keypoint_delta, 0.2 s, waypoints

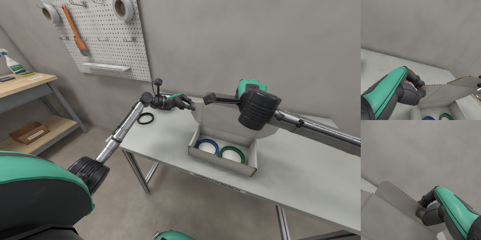R 210 236 388, 22 80 56, 29 -60 74, 0, tips 15 40 123, 24 51 126, 6 51 125, -10 42 57, -22 41 51. L 53 328 483, 85 40 -34, -37 0 -93, 0, tips 15 -40 123, 23 -50 125, 6 -53 125, -10 -43 56, -22 -42 51. Base. Camera 1358, -2 64 77, 100 3 0

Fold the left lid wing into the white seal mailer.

R494522483511476529510471525t506539477i493476488m498479486r500501499l500500500 L500501501499499496502499505t507461476i493524486m498518489r500501500l501500500 B500500500
